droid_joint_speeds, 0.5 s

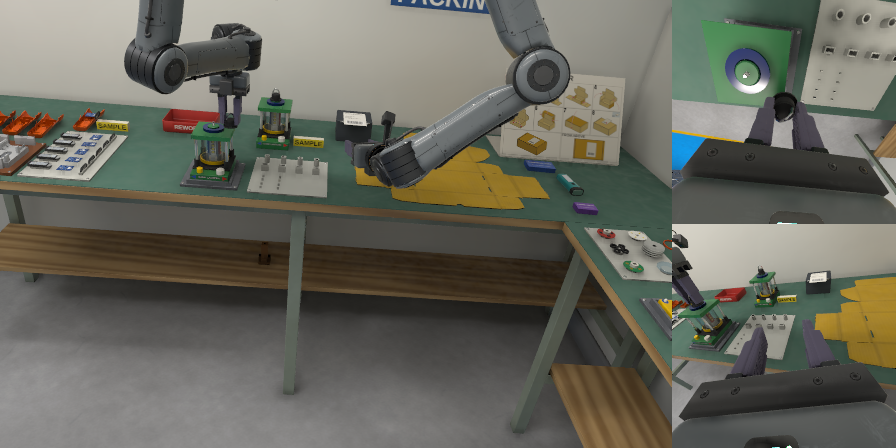R joints -25 34 -79 92 72 18 -155, 157 -125 1000, 94 27 -21, 27 -96 0, 48. L joints -8 13 -29 106 70 -97 136, 326 213 981, 0 0 -100, -8 -100 0, 27. Torso joints 690. Base. Camera -1055 -10 1501, 86 -5 -51, -1 -100 9

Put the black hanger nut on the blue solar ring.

[0.00, -0.01, 0.00, 0.00, 0.00, 0.00, 0.00, 0.49, -0.03, -0.02, 0.25, -0.01, 0.02, -0.03, 0.47, 1.00, 0.001, 0.000, 0.000, 0.000]
